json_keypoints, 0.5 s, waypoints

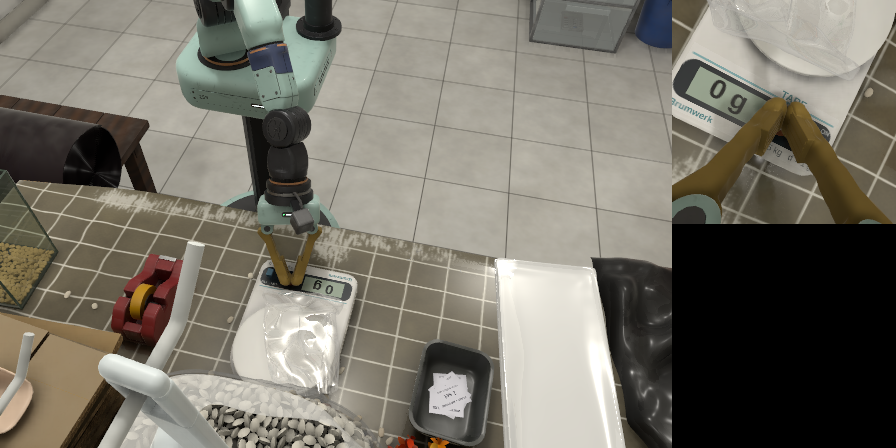R 445 226 46, 50 13 -86, 25 -97 1, 0. Camera 884 392 737, -62 -14 -77, -23 97 1
{"arm": {"points": [385.2, 211.1, 148.9, 442.8, 235.9, 46.1, 447.8, 216.5, 46.2]}}

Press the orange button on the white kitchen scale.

{"arm": {"points": [385.3, 211.2, 145.4, 442.8, 236.3, 42.6, 447.9, 216.5, 42.7]}}
